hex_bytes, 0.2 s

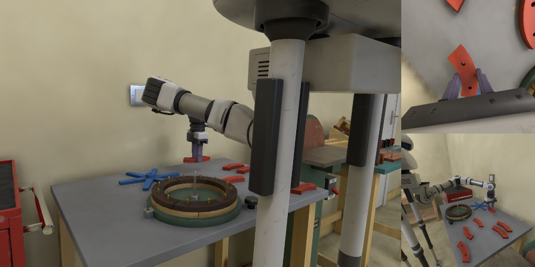R -9 283 1132, 0 100 0, 45 0 -89, 37. Base. Camera 351, 0 15 99, 100 -3 0

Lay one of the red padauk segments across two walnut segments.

65B9C270E7F580BB49FFF800800800
